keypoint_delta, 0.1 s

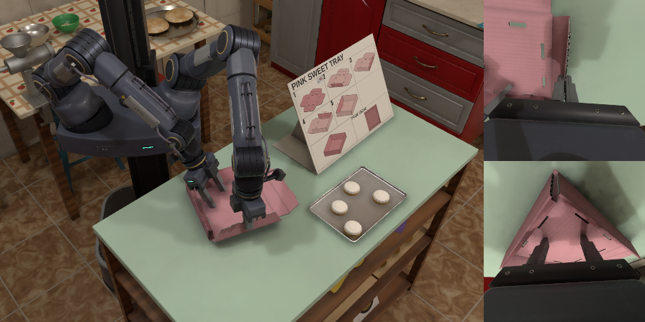R -66 1046 943, 43 89 -18, 39 0 92, 59. L 23 1004 806, 0 100 -2, 38 -2 -92, 2. Base. Camera 1064, 0 69 72, 100 -1 0

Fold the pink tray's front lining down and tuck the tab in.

R501507498496501497500501506 L495516513513493471516499462 B500500500
